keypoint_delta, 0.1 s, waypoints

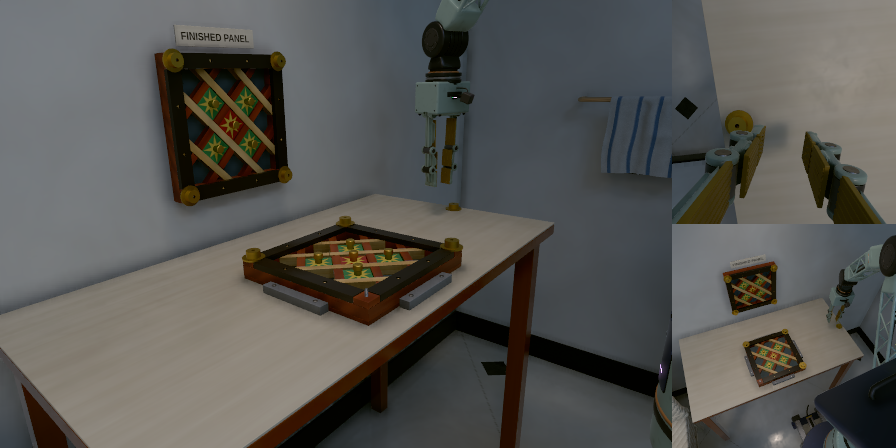R 267 253 1242, -1 100 -1, -82 -2 -57, 46. Base. Camera 359, -1 29 96, 100 3 0

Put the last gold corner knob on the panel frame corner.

R535506533496499514512501494 B500500500
